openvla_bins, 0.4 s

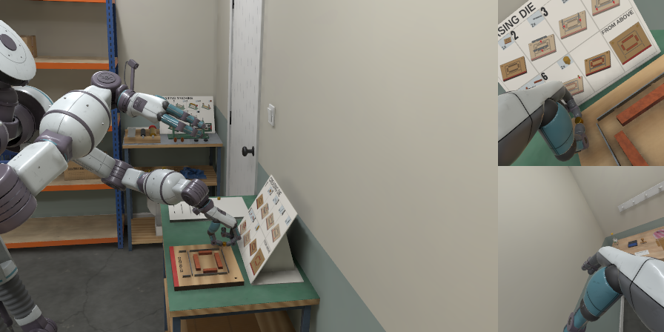R -158 -119 1350, 83 34 45, 37 27 -89, 119, tips 21 -14 152, 30 130 154, 6 130 155. L -97 319 1966, -2 96 29, -99 2 -14, 3, tips 24 -41 132, 27 -72 134, 9 -56 79. Base. Camera 1729, 3 -95 -30

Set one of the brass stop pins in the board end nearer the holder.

128 128 128 128 128 128 255 128 128 128 128 128 128 128 128 128 128 125 127 128 128 128 33 127 136 129 126 119 129 128 129 134 128 128 128
